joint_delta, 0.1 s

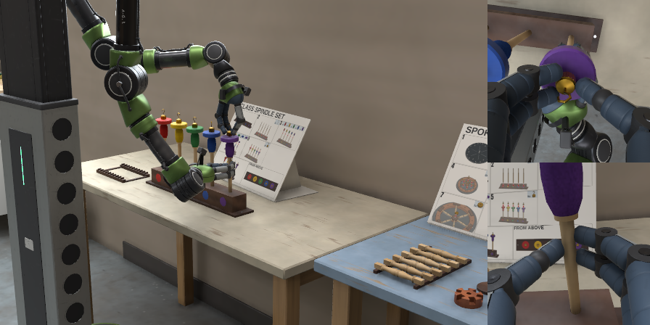R joints 58 -12 48 86 -93 -54, 377 -277 145, 100 -6 0, -6 -100 0, 6, tips 0 -12 145, 12 12 146, -12 12 146. L joints -55 25 71 25 -67 137, 385 -280 265, 0 4 -100, -7 -100 -4, 12, tips 0 15 144, 12 -14 146, -12 -15 145. Torso joints 837. Base. Camera -1141 -1767 740, 70 66 -26, 68 -73 0

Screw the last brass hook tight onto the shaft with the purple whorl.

R472480514556541495494t500513494i500491497m500490496 L481483526389563701504t500503502i500498501m500500501 B500500500
